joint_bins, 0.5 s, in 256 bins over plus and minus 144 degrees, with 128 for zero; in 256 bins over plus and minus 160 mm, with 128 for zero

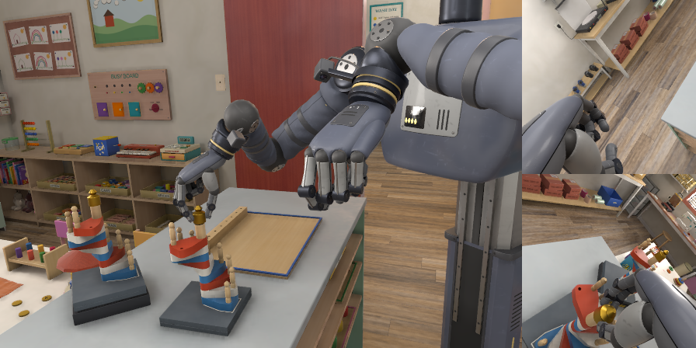R joints 24 46 -24 129 24 -104 60, 478 -287 235, 0 0 -100, 91 -42 0, 19, tips 14 30 124, 24 64 125, 6 63 124, -10 42 56, -22 41 51. L joints 84 38 -73 131 57 -108 92, 453 114 353, 0 0 -100, -98 -18 0, 9, tips 18 -30 106, 18 -64 107, 7 -44 74, -10 -40 66, -22 -39 59. Torso joints 796. Base. Camera 782 494 541, -49 -83 -26, -85 52 -5

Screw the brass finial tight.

127 129 129 128 129 129 127 59 125 114 132 129 137 130 128 134 130 128 128 128 128 128 128 128 128 128 128 128 128 128 25 128 128 128 128 128 128 128 128 128 128 128 128 128 128 128 128 128 128 128
